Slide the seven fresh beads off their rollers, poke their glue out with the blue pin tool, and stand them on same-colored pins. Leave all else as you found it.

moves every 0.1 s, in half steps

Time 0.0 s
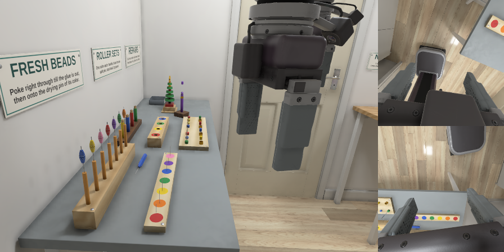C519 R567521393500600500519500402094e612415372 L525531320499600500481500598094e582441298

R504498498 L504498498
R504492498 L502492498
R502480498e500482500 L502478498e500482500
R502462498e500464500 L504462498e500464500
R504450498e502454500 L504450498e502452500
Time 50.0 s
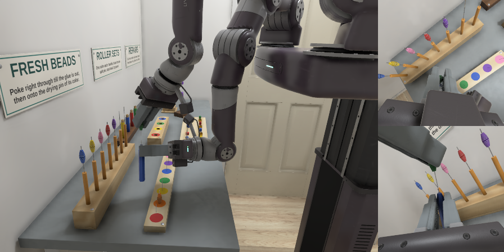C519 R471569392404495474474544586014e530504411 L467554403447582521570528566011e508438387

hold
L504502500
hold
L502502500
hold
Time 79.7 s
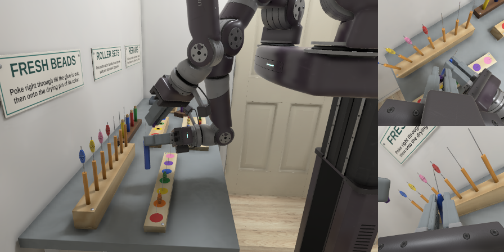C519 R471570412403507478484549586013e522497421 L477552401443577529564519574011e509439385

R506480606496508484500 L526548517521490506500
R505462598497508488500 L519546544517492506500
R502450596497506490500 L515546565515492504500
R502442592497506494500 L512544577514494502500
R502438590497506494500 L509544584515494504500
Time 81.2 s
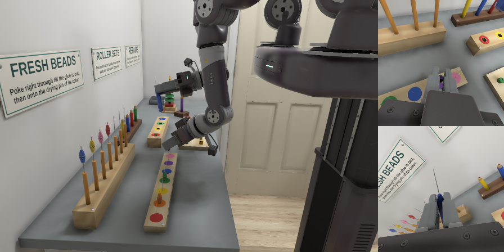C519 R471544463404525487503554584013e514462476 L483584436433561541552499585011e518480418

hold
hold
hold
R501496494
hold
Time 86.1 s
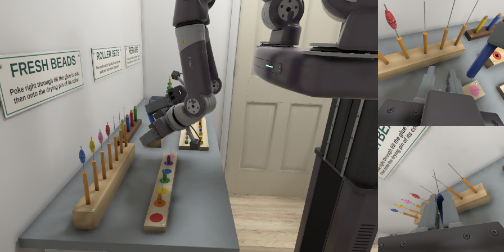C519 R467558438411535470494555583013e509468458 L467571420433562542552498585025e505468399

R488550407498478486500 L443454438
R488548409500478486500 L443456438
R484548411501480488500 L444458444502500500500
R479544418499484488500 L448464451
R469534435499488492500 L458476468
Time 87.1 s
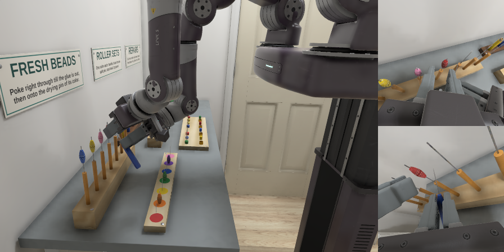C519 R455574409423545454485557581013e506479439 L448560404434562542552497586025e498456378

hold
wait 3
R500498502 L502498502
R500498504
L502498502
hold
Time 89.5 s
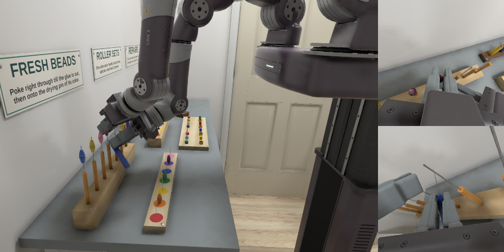C519 R447574409424546454485556581013e505480440 L441560409434562542552497585011e497458380

hold
hold
hold
L502490500
L502482500
L500472500
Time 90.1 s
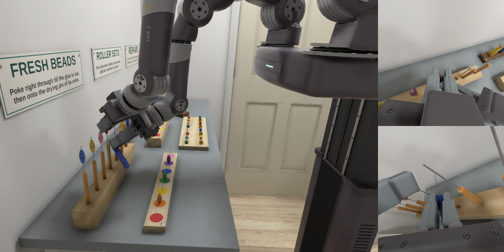C519 R447574409424546454485556581013e505480440 L441558409434562542552497585011e498456380

L500466500
L500460500
L500462500
L500466500
L500472500
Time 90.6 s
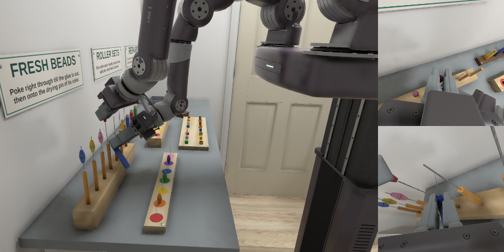C519 R447574409424546454485556581013e504480440 L441549409434562542552498585011e500448380

L502484500
L502494498
hold
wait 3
R512498499 L510496499
R530498499 L520494500
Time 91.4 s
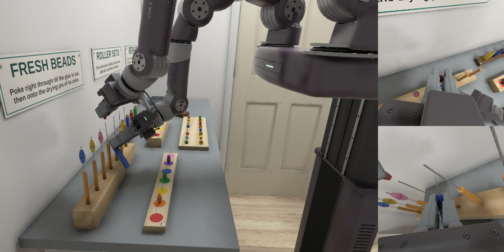C519 R447574409424545454485556581013e505480440 L442548409434562542552497585011e501446380

R554498500500502502500 L532492499498500500500
R566496499499502508500e510504481 L544492499494502499500e508492503
R559494488500506516500 L548494499488506497500
R542492475499510524500 L546498497479510496500
R533492466499512530500 L542500495475512495500
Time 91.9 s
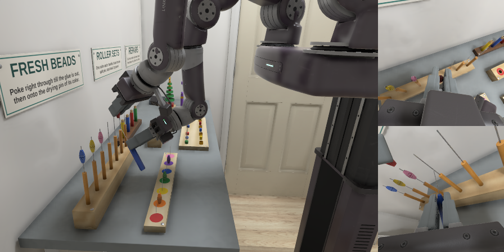C519 R460573407418537457483555582013e509482432 L452547408437567539555504583011e504441381

R528490463501512532500 L542502495473514493500
R526488463502512534500 L542502495473514493500
R526488463500514534500 L544502493473512495500
R528488463500514534500 L544500495471512495500
R528488465499512532500 L540502496473512495500
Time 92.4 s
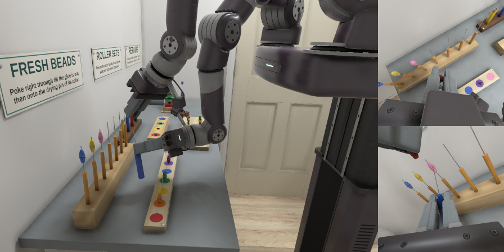C519 R467571397406511468477548584013e522496416 L462548406444578528565520573011e510435386

R523490473501510526500 L532506495479510494500
R516492482500508518500 L523512491485508496500
R509494493501504510500 L513514491492504499500
R502494500 L505512493
L502506498
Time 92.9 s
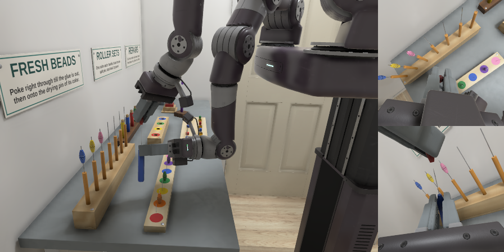C519 R470569393404497473475544586013e529502411 L467551404448583521570527566011e511435388

hold
hold
hold
hold
L502500500498502502500
L502502500498502504500
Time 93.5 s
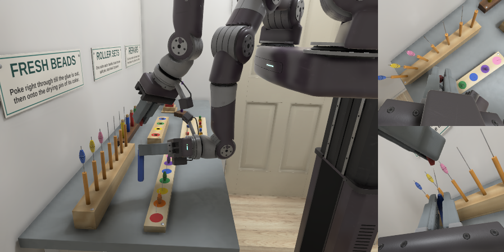C519 R470569393404497473475544586013e529502411 L467551404447582521570528566011e510436388

L504502500
L504502498
L502502498
L502504498
L502504498
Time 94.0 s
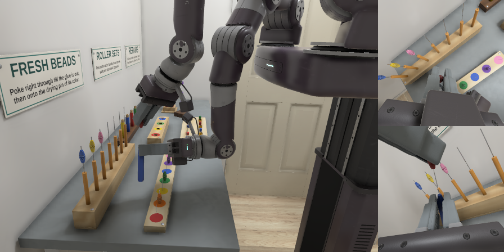C519 R470569393404497473475544586013e529502411 L467552404446582521570528566011e510437387

hold
L502502500
L504502500
hold
hold
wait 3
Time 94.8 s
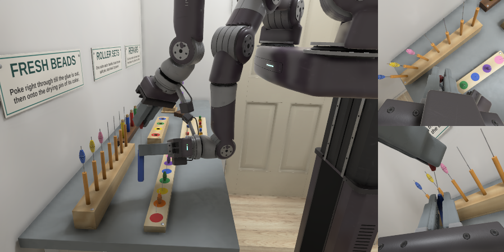C519 R470569393404497473475544586013e529502411 L468553403446582522570528566011e509438387

L502500500
hold
L502500500
L502500500
L502502500
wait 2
L502502500
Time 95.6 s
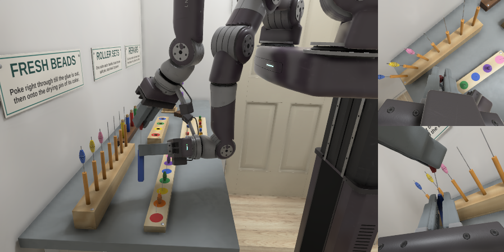C519 R470569393404497473475544586013e529502411 L467554403446582521570528566011e509438387

hold
L502502498
hold
hold
L504502500
hold
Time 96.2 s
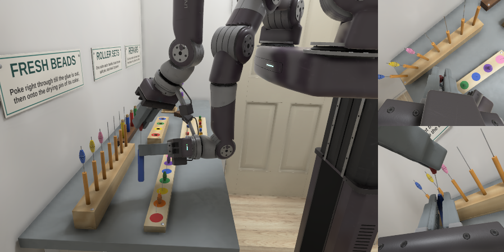C519 R470569393404497473475544586013e529502411 L467554403446582522570529566011e509439387

L504502500
L502502500
L502502498
hold
L504502500
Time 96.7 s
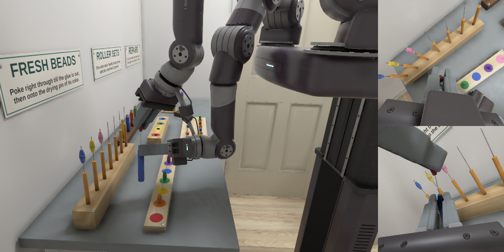C519 R470569393404497473475544586013e529502411 L467555402446582522570528566011e508439387

L504502500500500500500
L502502500
L502502498
hold
L502502500
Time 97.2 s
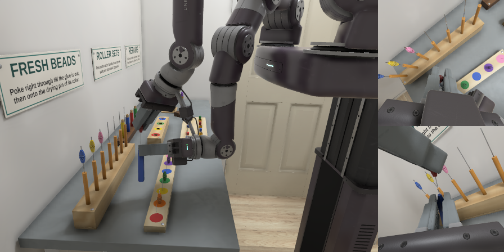C519 R470569393404497473475544586013e529502411 L467555402446582522570528566011e508440387

L502502500
L502502500
hold
L502502498
hold
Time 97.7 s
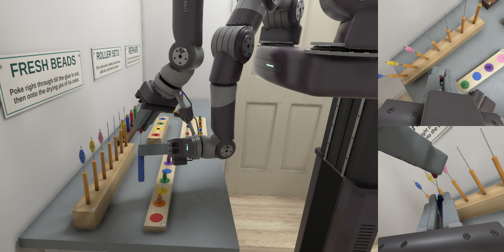C519 R470569393404497473475544586013e529502411 L467556402446582522570528566011e508440387

hold
L502502500
hold
L502502500
hold
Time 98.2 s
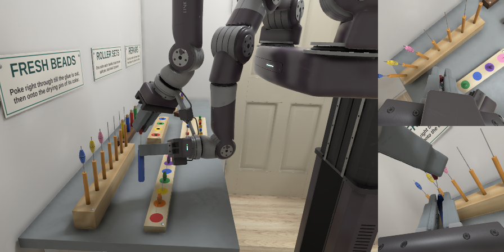C519 R470569393404497473475544586013e529502411 L467556402446582522570528566011e507441386

hold
L502500498
L502502498
hold
L504502500
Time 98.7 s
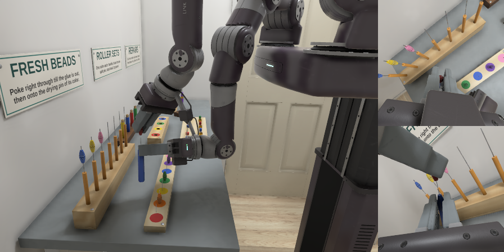C519 R470569393404497473475544586013e529502411 L467557401446581522570528566011e507441386

hold
L502502500
L502502500
L502502498
hold
hold
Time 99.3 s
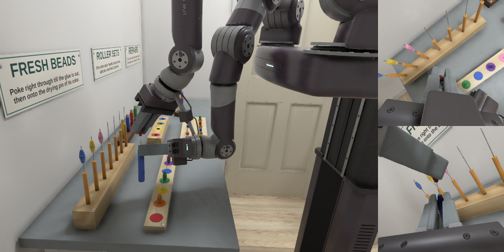C519 R470569393404497473475544586013e529502411 L467557401446581522570528566011e507442386

L504502500
hold
L502502500
L502502500
L502502500
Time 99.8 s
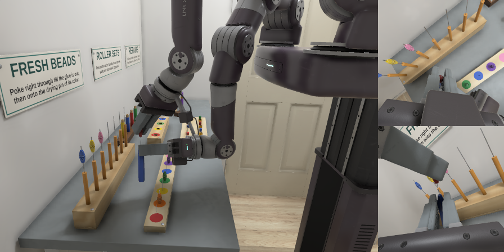C519 R470569393404497473475544586013e529502411 L467558401446582522570528566011e507442386

L504502500
L504502498
hold
L502502500
L502502500
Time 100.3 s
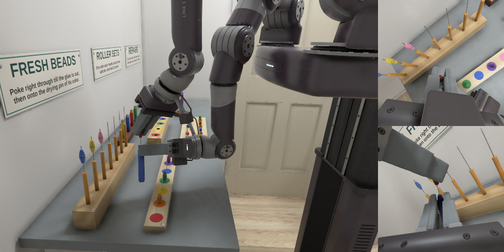C519 R470569393404497473475544586013e529502411 L467558401446582522570528566011e506443386

L502502500
hold
L502502500
hold
L502502498
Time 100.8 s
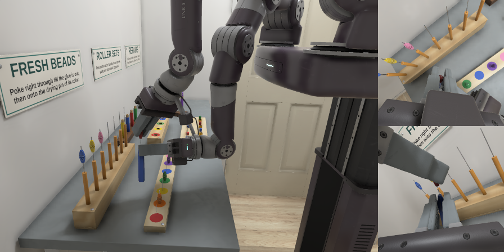C519 R470569393404497473475544586013e529502411 L467559400446582522570528566011e506443386

L502502498
L502504498
L502504498
R502496502 L502504498
hold
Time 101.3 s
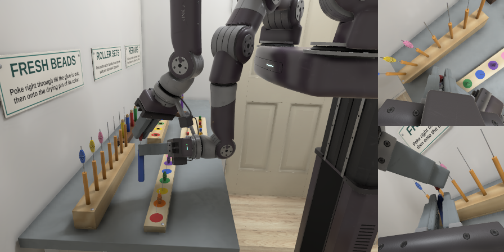C519 R470569393404497473475544586013e529502411 L467560400447582522570528566011e505444385

hold
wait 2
L501490506
L501480510
L502470516
L502462520
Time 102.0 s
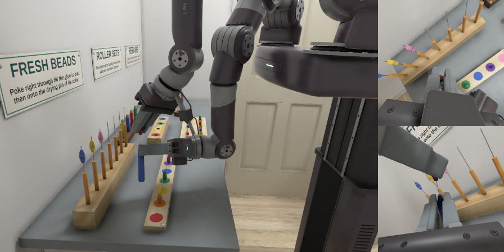C519 R470569393404497473475544586013e529502411 L467556402446582522570528566011e507441386

L502460520
L502460518
L507458513
L514462502
L524482477504492502500
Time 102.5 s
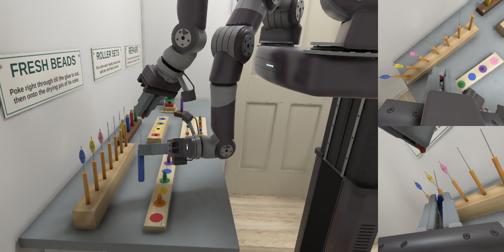C519 R470569393404497473475544586013e529502411 L469546404446581522569528566011e513432387

L531508452509484505500
L531536432513476509500
L528556421515472508500
Re500500498 L525564417517468510500e442590452
L525564417517468510500e448600445
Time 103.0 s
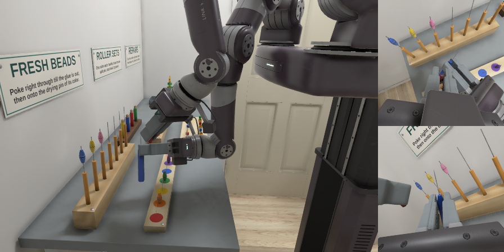C519 R470569393404497473475544586013e528502411 L476558385436575518550522584011e505444378

L524562425517466510500
L520556440517466510500
L515546456517466510500
L510544467517466510500
L507542471517466510500
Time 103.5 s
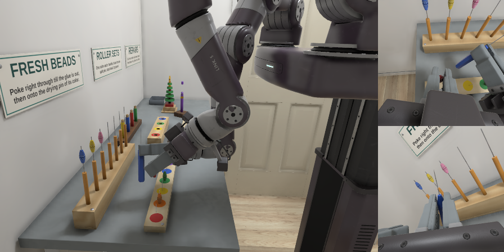C519 R470569393404497473475544586013e528502411 L479572371426566509521510597011e499468368

L507542473517468510500
L508542479513474509500
L504542485509480505500
L503536494
L504526500
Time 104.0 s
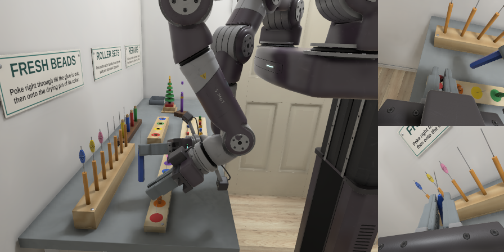C519 R470569393404497473475544586013e528502411 L480583367421562501503501600011e500483368

L502512502500500500500
L502504502
hold
hold
L504498500
L504500500
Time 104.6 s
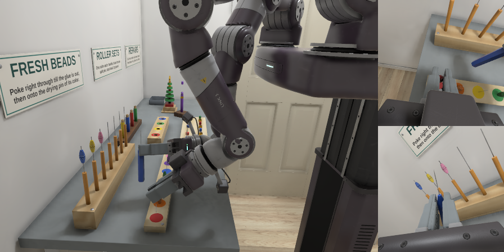C519 R470569393404497473475544586013e528502411 L481584367421562501503501600011e500485368

L504504502
L504506502
L504506502
L502506502
L502506502
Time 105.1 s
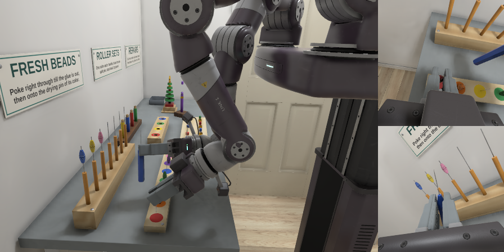C519 R470569393404497473475544586013e528502411 L481586367421562502503501600011e500487368

L502504502
hold
L500500502
hold
hold
L502510500
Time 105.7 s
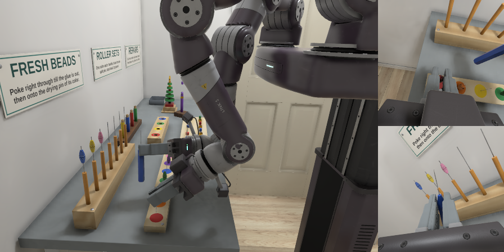C519 R470569393404497473475544586013e528502411 L481587367421562502503501600011e500488368

L502524500
L502534502
L502534502
L502526500
L502514500
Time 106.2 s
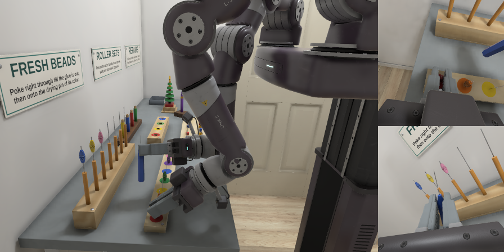C519 R470569393404497473475544586013e528502411 L481595367421562502503501600011e502495368

hold
L502500502500500500514
hold
hold
hold
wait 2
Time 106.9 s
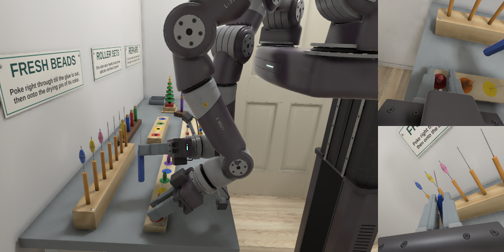C519 R470569393404497473475544586013e528502411 L481596367421562502503501600025e502496368

L502482502
L500466502
R500498504500498496500 L494444505500502500500
R499500506499496492500 L487430511500506500500
R493502511498494484500 L469430528502516500500
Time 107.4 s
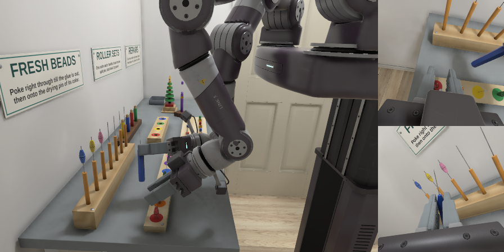C519 R470569393404501471475546585013e527500411 L479583368422562504506501600025e500486368

R488502517499490474500 L450438542502526500500
R486502520499488468500 L437442549502532500500
R486504522500486466500 L433444554502534500500
R486504522500486464500 L434446556502534498500
R486504520498486464500 L433446554502536498500
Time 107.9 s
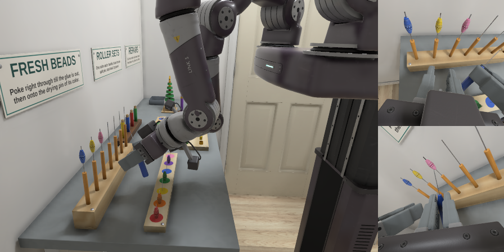C519 R466570398413528461480553583013e517487420 L462569381427563527534499594025e498466366

R484504518498488466500 L435448551504534498500
R479504512501488470500 L441452547504530500500
R468508499500490478500 L452466535502522500500
R460512486501494488500 L462480522500514500500
R464512482 L475490513
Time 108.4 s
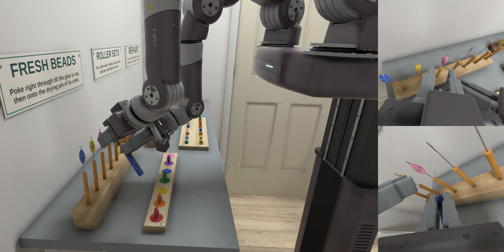C519 R457573398423545454484557581013e509478429 L449560390434563542552498585025e498456366

R472506483500500498500 L487494507
R487502489
L502498502
hold
hold
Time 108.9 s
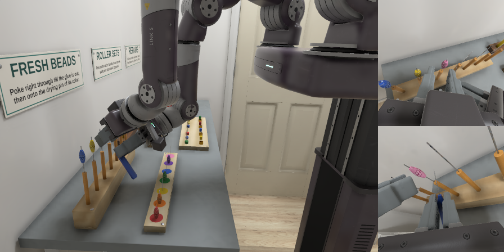C519 R454574396424545454485557581013e509480428 L448560391434563542552498585025e498456366

R488498503 L491498507
R474498505 L479498514
R466500504 L474498519
R466498500 L476498519
R477498496 L481498514
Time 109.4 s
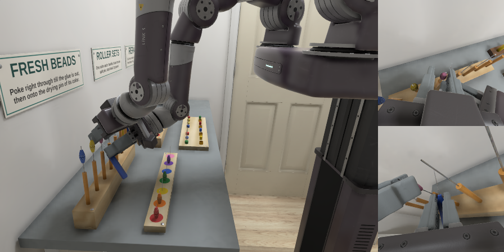C519 R447575396424545454485557581013e507481430 L442561394434563542552498585025e497457369

R485496496500500502500 L489498509
hold
hold
R498498498
L500500500500500500475
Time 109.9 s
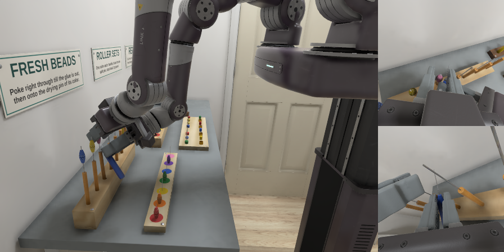C519 R446574395423545454484557581013e506481430 L441560395434563542552498585025e497457370

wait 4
L502498502
hold
hold
L502490502
L502482502
L502470500
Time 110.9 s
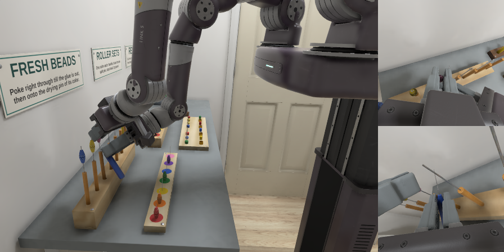C519 R446574396423545454484557581013e506481430 L441559395434563541552498585011e497456370

L500464500
L500460500
L500462502
L500466502
L502472502
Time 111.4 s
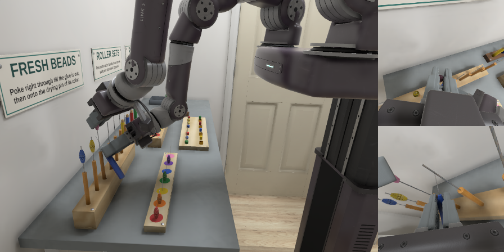C519 R446574395423545454485557581013e506481430 L441550395434563542552498585011e500448369

L502484500
hold
hold
hold
R518498500 L512496501
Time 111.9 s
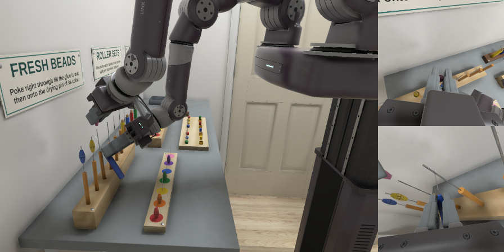C519 R446574395423545454484557581013e506481430 L441548395434563542552498585011e500446369

R538498502 L524494499
R561498503500502504500 L538492502498502500500
R569494503499504510500 L549490507492504499500
R560492497500508520500 L554494516481508496500
R544490495501512530500 L551500525473512495500
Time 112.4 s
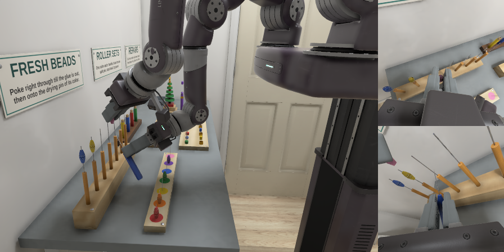C519 R460573395418537457482555582013e512482425 L452547397437567538555504583011e504441372

R533488492500514536500 L547502529469516493500
R531486491500514538500 L547502529467516494500
R531486491500514538500 L549502527467516494500
R531486491502514538500 L549502527469514493500
R530486495501512532500 L543506522473512493500
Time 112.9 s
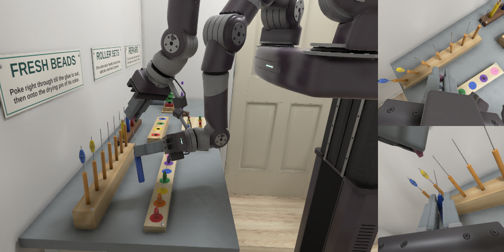C519 R468570393405508469476547585013e523495414 L464548404445580525567523571011e511435383

R524488497501510524500 L534510512479510494500
R514492498500506514500 L521514504488506497500
R504494500 L508514497
R500496500500500502500 L502510496
L502502498500500500500
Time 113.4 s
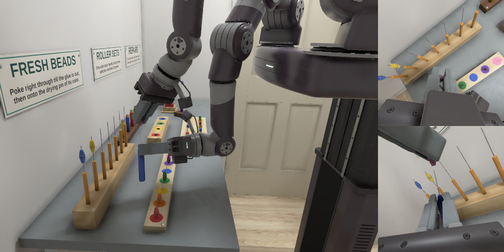C519 R470569393404500472475545586013e528500411 L467551404448583521570527567011e512436387

hold
R504498502
hold
hold
hold
